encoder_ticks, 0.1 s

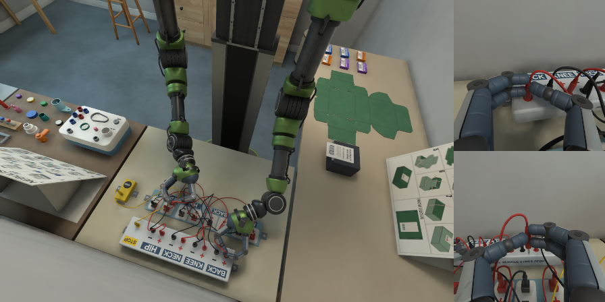R joints -23 -17 85 -39 27 122, 516 -63 146, 100 -1 3, -1 -100 5, 0, tips 0 -10 127, 12 6 131, -12 7 131. L joints 6 -1 66 94 -56 -18, 603 145 70, 96 -17 -20, -18 -98 -4, 0, tips 0 7 127, 12 -8 129, -12 -11 131. Torso joints 730. Base. Camera 671 124 810, -52 -10 -85, -28 96 6
1787,1855,3019,1603,2350,3441,0,0,-10,127,12,6,131,-12,7,131,2114,2034,2800,3122,1416,1847,0,0,7,127,12,-8,129,-12,-11,131,730,0,0,2048

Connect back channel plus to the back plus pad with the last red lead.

1787,1856,3021,1600,2348,3445,0,0,0,120,12,-4,125,-12,-3,125,2117,2042,2764,3137,1412,1819,0,0,-12,113,12,8,120,-12,9,119,729,0,0,2048
